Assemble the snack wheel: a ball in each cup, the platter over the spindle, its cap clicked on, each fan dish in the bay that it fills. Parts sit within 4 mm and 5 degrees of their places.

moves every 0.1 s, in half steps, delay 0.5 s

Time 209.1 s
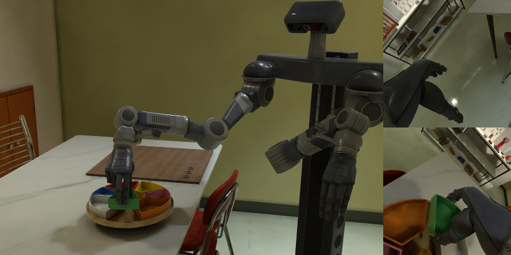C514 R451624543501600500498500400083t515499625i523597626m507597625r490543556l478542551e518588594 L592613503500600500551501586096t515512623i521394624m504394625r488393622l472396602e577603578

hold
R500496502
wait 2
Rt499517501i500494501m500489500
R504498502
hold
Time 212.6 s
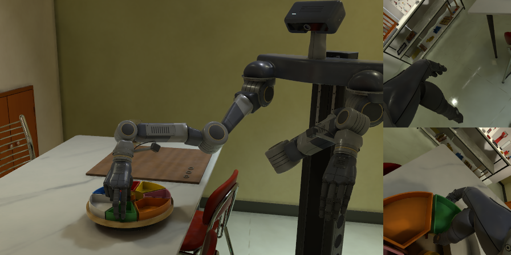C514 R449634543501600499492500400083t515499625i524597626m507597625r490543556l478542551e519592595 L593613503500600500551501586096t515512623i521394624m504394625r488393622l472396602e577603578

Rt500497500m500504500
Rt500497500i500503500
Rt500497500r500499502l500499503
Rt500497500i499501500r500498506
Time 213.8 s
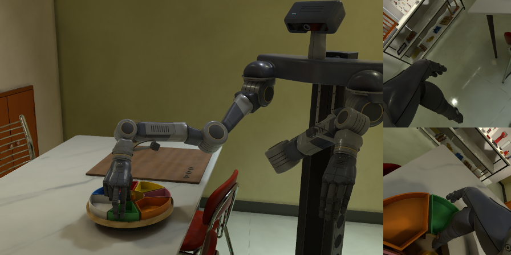C514 R449632543501600499492499400096t515491624i524603625m507602625r490541564l478539557e519592595 L593613503500600500551501586096t515512623i521394624m504394625r488393622l472396602e577603578

R555438547e528506484
R553438547
R543440539
R532448527
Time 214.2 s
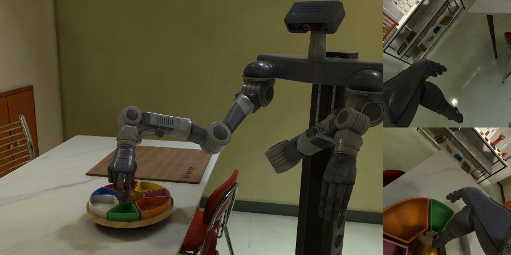C514 R455620548501600499492499400096t515491624i524603625m507602625r490540566l478539559e523593592 L593613503500600500551500586096t515512623i521394624m504394625r488393622l472396602e577603578

R520462518
R510476510
R504486504
hold
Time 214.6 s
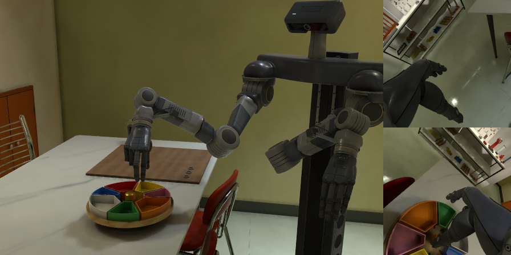C514 R466606558500600499492499400096t515492624i524603625m507602625r490540566l478539559e528594590 L593613503500600500551501586096t515512623i521394624m504394625r488393622l472396602e577603578

hold
hold
hold
hold
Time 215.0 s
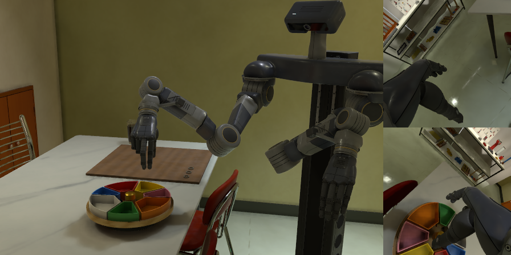C514 R468600560501600499492499400096t515491624i524603625m507602625r490540566l478539559e528592589 L593613503500600500551501586096t515512623i521394624m504394625r488393622l472396602e577603578

hold
hold
hold
hold
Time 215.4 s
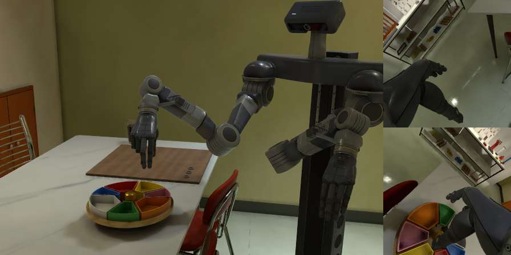C514 R468600560501600500492500400096t515491624i524603625m507602625r490540566l478539559e528592589 L593613503500600500551501586096t515512623i521394624m504394625r488393622l472396602e577603578

hold
hold
hold
hold
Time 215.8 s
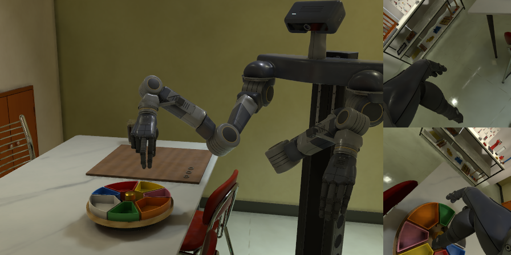C514 R468600560501600499492500400096t515491624i524603625m507602625r490540566l478539559e528592589 L593613503500600500551501586096t515512623i521394624m504394625r488393622l472396602e577603578

done
